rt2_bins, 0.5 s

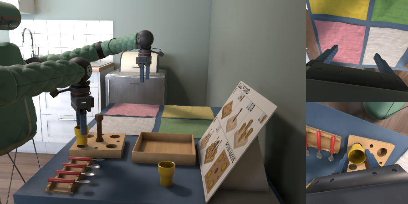R 522 -143 96, 1 0 -100, -61 79 0, 49. L 606 444 200, 0 0 -100, 0 -100 0, 110. Base. Camera 976 -1058 419, -21 95 -22, 98 21 2

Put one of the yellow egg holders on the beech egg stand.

0 128 128 126 128 128 128 152 128 128 128 128 128 128 0 128 128 128
